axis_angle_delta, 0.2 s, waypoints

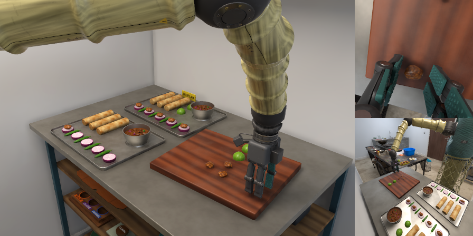R 664 -652 59, 0 0 -100, 98 -20 0, 45. Base. Camera -115 -866 639, 77 48 -43, 53 -85 0

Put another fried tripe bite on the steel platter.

position: 0.0 0.0 -1.2; rotation: 0.07 -0.36 0.93 0.9
base: 0.0 0.0 -0.1
